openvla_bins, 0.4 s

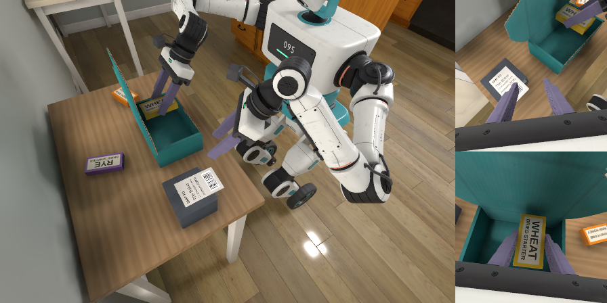R -224 -151 759, -51 72 48, -52 -70 50, 56. L -30 -20 603, -56 43 71, 15 -79 59, 56. Base. Camera 644, 2 -60 -80

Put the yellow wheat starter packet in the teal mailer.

127 135 136 128 127 127 91 128 128 128 128 128 128 112 128 128 128
